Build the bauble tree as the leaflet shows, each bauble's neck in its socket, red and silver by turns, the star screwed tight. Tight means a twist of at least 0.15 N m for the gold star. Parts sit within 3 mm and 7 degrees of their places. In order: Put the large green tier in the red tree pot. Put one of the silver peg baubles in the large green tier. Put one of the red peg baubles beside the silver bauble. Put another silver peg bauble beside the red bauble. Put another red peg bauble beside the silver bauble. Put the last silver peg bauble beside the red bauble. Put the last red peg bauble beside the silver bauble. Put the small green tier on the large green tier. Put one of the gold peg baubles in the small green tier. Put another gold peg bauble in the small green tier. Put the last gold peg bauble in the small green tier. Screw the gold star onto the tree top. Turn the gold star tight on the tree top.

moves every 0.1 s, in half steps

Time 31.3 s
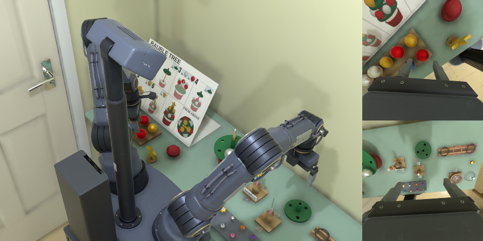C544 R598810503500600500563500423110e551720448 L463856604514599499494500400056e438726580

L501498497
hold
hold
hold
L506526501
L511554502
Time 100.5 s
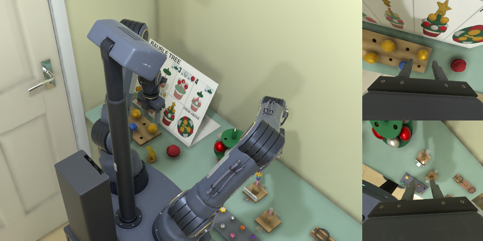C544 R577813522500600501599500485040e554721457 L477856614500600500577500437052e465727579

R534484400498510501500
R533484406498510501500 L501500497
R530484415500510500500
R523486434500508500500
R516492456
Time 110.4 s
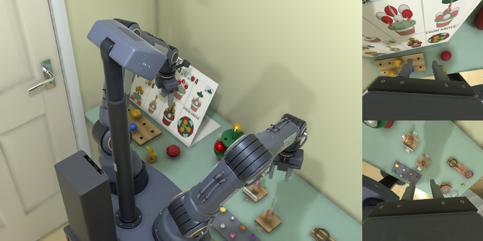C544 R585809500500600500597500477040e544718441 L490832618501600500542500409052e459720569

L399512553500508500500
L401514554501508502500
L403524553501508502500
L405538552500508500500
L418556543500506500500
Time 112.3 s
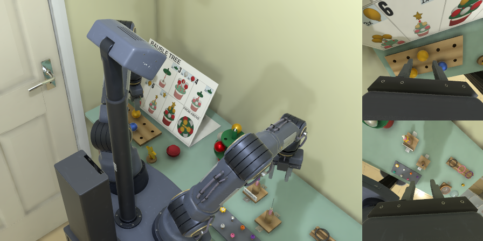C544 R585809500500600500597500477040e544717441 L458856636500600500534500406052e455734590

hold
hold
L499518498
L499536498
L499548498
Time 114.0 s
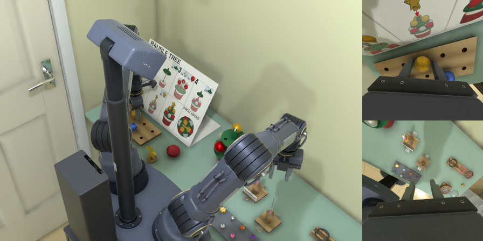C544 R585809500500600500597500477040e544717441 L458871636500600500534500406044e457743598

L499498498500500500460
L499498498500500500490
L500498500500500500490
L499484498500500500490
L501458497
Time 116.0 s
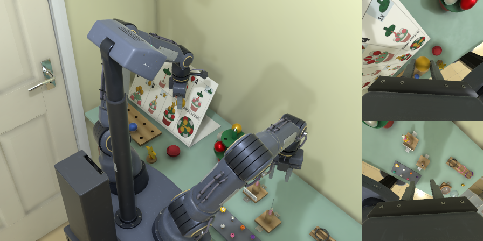C544 R585809500500600500597500477040e544718441 L509824602500600500486500401039e458718565

L595484434500518500500
L595484434500518500500
L594484435499518498500
L595484434499518498500
L594484435500518500500
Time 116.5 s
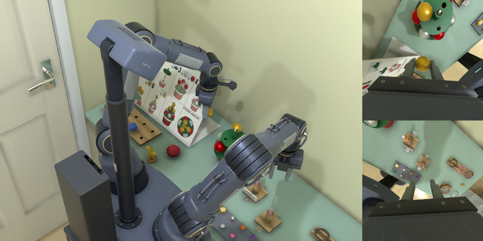C544 R585809500500600500597500477040e544718441 L534820585500600500470500404039e470719562

L594482435500518500500
L593482433499520498500
L590486437499518498500e563518475
L587488439501516497500
L574496448502514499500
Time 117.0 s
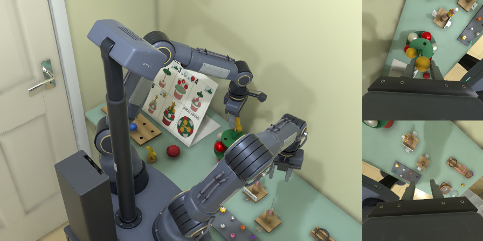C544 R586809500500600500597500477040e544717441 L558817569500600500456500410039e487724556

L550508464500510500500
L527514479499506498500
L511510491499504498500
L499504498
hold
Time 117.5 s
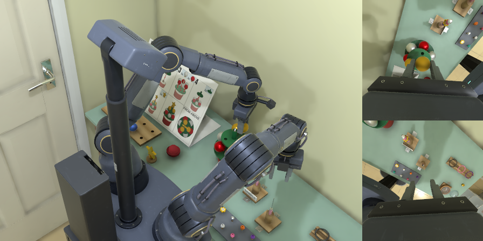C544 R585809499500600500597500477040e544717441 L563819565500600500452500412039e493727555

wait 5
L497500502
hold
hold
L497498499
hold
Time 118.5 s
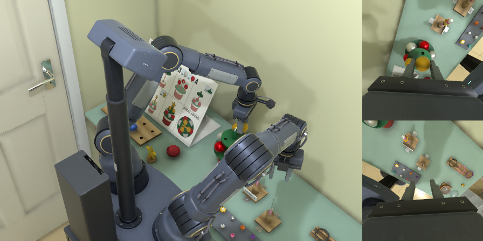C544 R585809499500600500597500477040e544717441 L563819566500600500452500412039e493727555

L497510499
L497534499
L497554499
L498556501
L497548502
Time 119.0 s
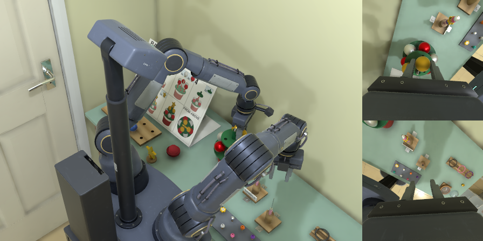C544 R586809500500600500597500477040e544717441 L563830566500600500452500412039e496730556

L497534499
L497524499
L497520499
L497512499
L497506499
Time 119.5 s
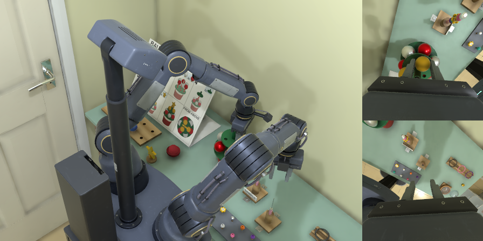C544 R586809499500600500597500477040e544717441 L563835566500600500452500412039e499732556

hold
hold
L498500501500500500513
hold
hold
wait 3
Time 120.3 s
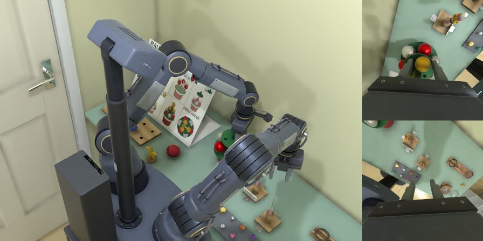C544 R586809500500600500597500477040e544717441 L563836566500600500452500412052e499732556

L497484499
L497460499
L486442504500498500500
L468442517500494500500
L442458532500488500500
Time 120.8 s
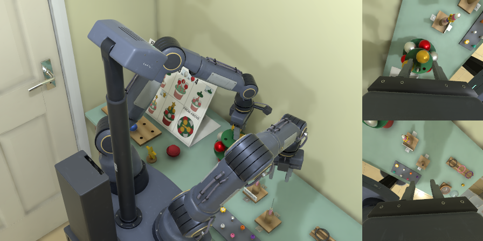C544 R586809499500600500597500477040e544717441 L560826567500600500453500412052e493728556

L417486546500482500500
L401502557500478500500
L396508560500476500500
L395508558500476500500
L395510556500478500500
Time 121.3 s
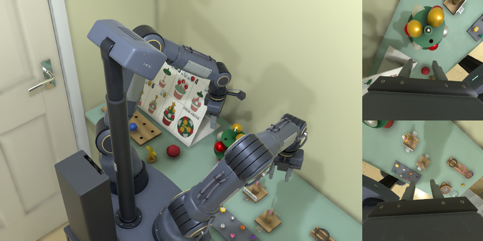C544 R585809500500600500597500477040e544717441 L537826581500600500471500404052e476721561

L396508557500478500500e442486510
L396508557500478500500
L396508557501478502500
L396510557501478502500
L399508558500478500500
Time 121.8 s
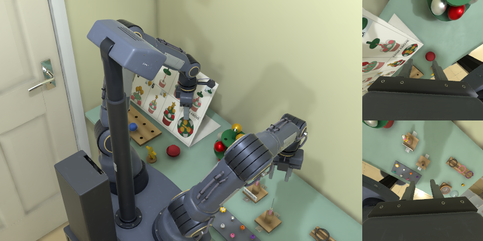C544 R585809500500600500597500477040e544718441 L510828596500600500490500400052e461718564

L396508557500478500500
L396508557500478500500
L398508556501478502500
L398508556501478502500
L396510557501476502500
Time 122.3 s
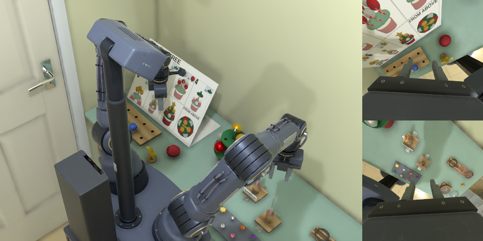C544 R585809500500600500597500477040e544718441 L484831611500600500510500401052e449717566

L396508557500476500500
L396508557500478500500
L400510555500478500500
L399514558501478502500
L398522556501480502500
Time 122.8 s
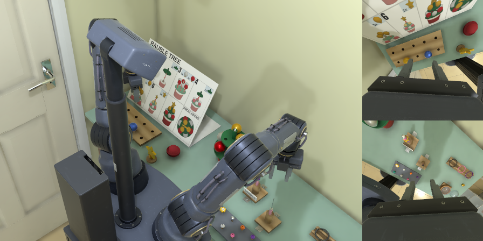C544 R585809500500600500597500477040e544718441 L457834626500600500531500405052e445720571

L405534552500482500500
L416554547500486500500
L435574536501492502500
L460580522e511548563
L476574511e508544552
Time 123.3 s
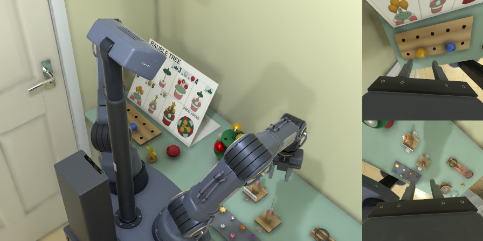C544 R585809500500600500597500477040e544718441 L438849637500600499540499408052e446731587

L491550504502500499500e505530533
L497524499
hold
L501500497
hold
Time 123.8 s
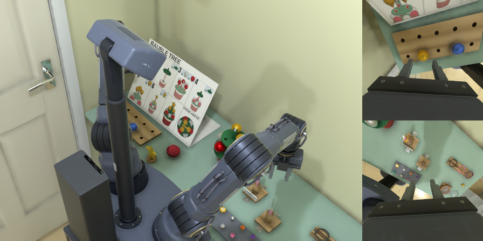C544 R585809500500600500597500477040e544718441 L437856637500600500540500408052e447735591

hold
hold
hold
L502498496
hold
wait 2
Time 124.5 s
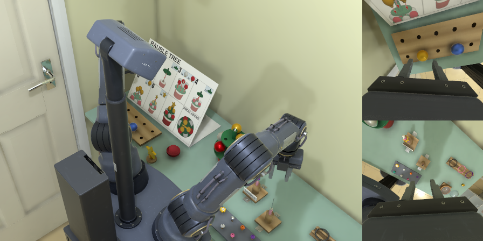C544 R585809500500600500597500477040e544718441 L437856637500600500540500408052e447735591

L499516498
L501534497
L501548497
L499550498
L499546498
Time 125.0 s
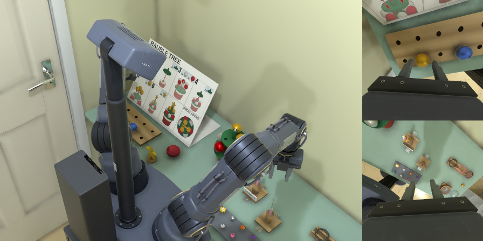C544 R585809500500600500597500477040e544718441 L437866637500600500540499408052e447740596

L499534498
L502520499
L501508497
L499502498
hold
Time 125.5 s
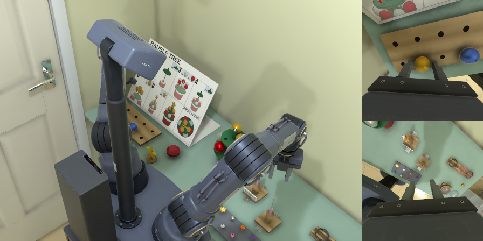C544 R585809500500600500597500477040e544718441 L437871637500600500540500408052e447744599

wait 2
L499498498500500500460
L499498498500500500460
L500498500500500500460
hold
L499498498500500500461
hold
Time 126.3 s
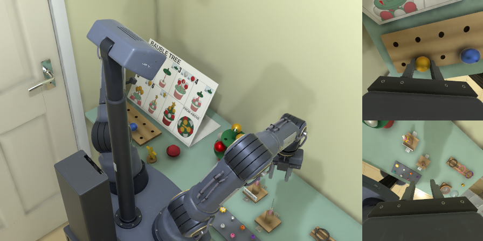C544 R585809500500600500597500477040e544718441 L437871637500600500540500408039e447744600

L499484498
L501460497
L506434494
L514416488
L523406484
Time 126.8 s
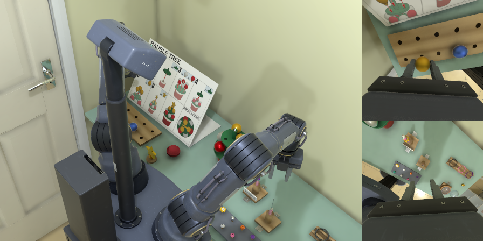C544 R585809500500600500597500477040e544718441 L439859637500600500540500408039e447736593

L533400478500502500500
L543402471
L552410466
L563424460
L575436454500502500500
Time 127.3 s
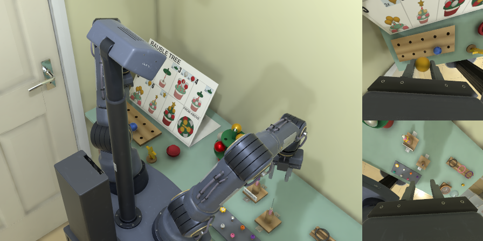C544 R585809500500600500597500477040e544718442 L451835629500600500539500408039e446721574

L584452446
L588466444
L591476442
L592482443e513490479
L595484441499502498500
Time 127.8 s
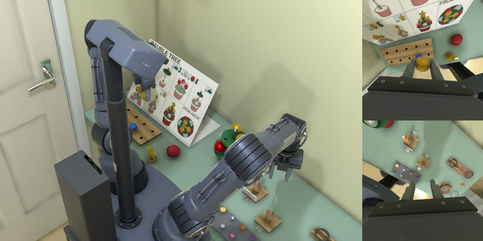C544 R585809500500600500597500477040e544718442 L474827616500600501539501408039e445716564

L595484441
L593484440
L593484440
L594486439500502500500
L592486443
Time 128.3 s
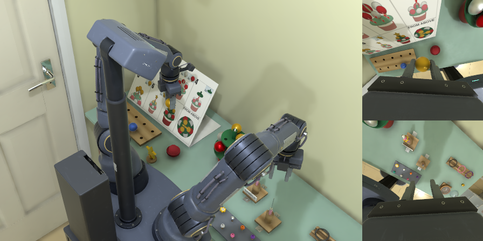C544 R585809500500600500597500477040e544717442 L498823601500600501537501407039e452715561

L594484442
L594484442499502498500
L594484442
L592486443e562506480
L593486440
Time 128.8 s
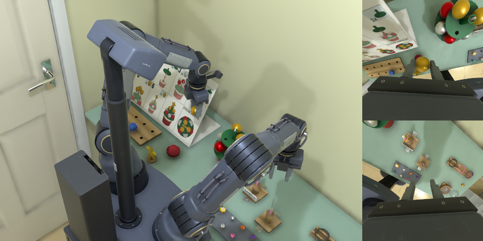C544 R585809500500600500597500477040e544717441 L523819586500600500536500407039e465716557

L593484440
L590486444500502500500
L585488448
L571496455
L548510468
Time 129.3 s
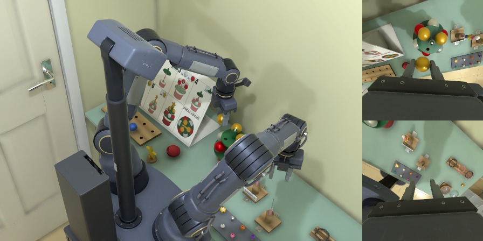C544 R586809500500600500597500477040e544717441 L546817572499600501536501407039e481719552

L527516482
L510510493499500498500
L502502499
L496500501
L496500501
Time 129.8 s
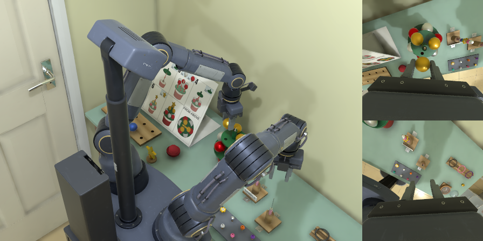C544 R585809500500600500597500477040e544717441 L550819570500600500536500407039e484721551

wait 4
L496500501
hold
hold
hold
L497522499
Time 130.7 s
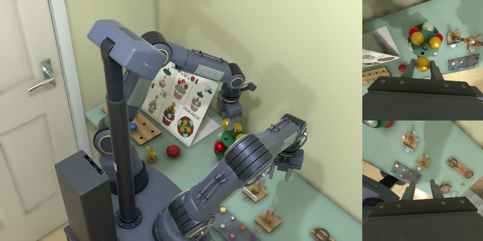C544 R585809500500600500597500477040e544717441 L550819570500600500536500407039e484721551

L497546499
L497560499
L498554501
L498542501
L497528499
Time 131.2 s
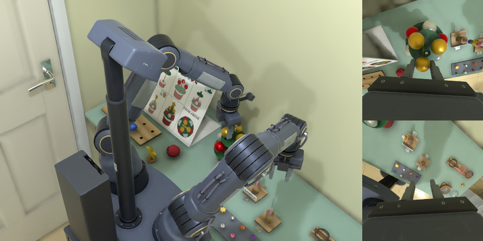C544 R586809500500600500597500477040e544717441 L550832571500600500536500407039e490725553

L496520498
L497514499
L497510499
hold
hold
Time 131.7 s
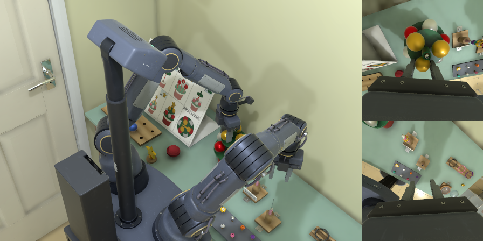C544 R585809499500600500597500477040e544717441 L549835570500600500536500407039e492726553

L497500499500500500513
hold
hold
hold
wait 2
L498494501
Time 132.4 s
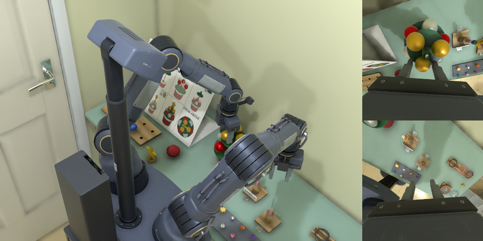C544 R585809500500600500597500477040e544717441 L549836570500600500536500407052e492726553

L498472501
L497450499
L486442500500490500500
L472450502500480500500
L459472503500470500500
